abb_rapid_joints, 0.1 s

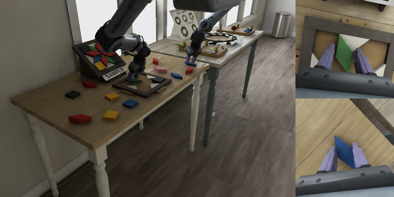R joints 9 72 -62 100 -17 -39 -63, 344 -469 28, 35 -20 -91, -51 -86 0, 39. L joints 40 16 -84 82 -40 -64 -56, 444 12 39, 42 2 -91, 6 -100 0, 49. Torso joints 576. Base. Camera -481 926 603, 58 -66 -48, -76 -65 -2
T_ROB_R: MoveAbsJ [9.2,71.8,-61.9,100.2,-16.6,-39.3,-62.6], vmax, fine, tool0;
T_ROB_R: g_MoveTo 39.2;
T_ROB_L: MoveAbsJ [40.1,16.2,-83.6,82.2,-40.2,-63.6,-56.3], vmax, fine, tool0;
T_ROB_L: g_MoveTo 49.4;
Set_torso [576.1];
Set_base [0.0,0.0,0.0];

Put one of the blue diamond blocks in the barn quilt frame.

T_ROB_R: MoveAbsJ [9.2,72.0,-61.8,100.5,-16.8,-39.3,-62.5], vmax, fine, tool0;
T_ROB_R: g_MoveTo 29.9;
T_ROB_L: MoveAbsJ [40.0,16.3,-83.2,82.6,-40.6,-63.8,-56.1], vmax, fine, tool0;
T_ROB_L: g_MoveTo 54.0;
Set_base [0.0,0.1,0.0];
